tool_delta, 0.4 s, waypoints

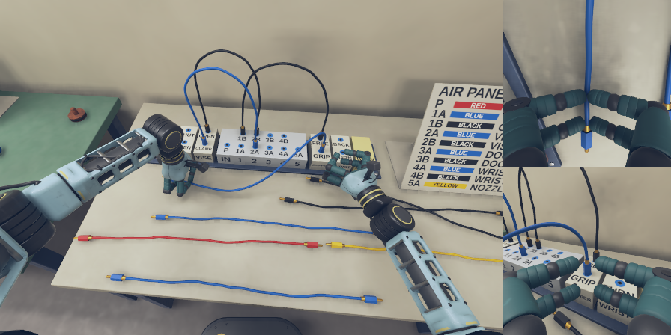R 234 532 425, -35 6 94, 94 1 35, 15, tips 19 -16 109, 19 16 109, -19 15 109, -19 -15 109. L -199 629 388, -1 100 1, -24 0 -97, 0, tips 19 8 108, 19 -8 108, -19 -10 109, -19 10 109. Base. Head 0 54. Camera 643, 0 81 58, 100 0 0

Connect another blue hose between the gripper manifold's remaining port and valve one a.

R500500500500500500499t500501500i500500500m500500500r500501500 L502498466512513488499t500497498i500504497m500505497r500495497 B500500500
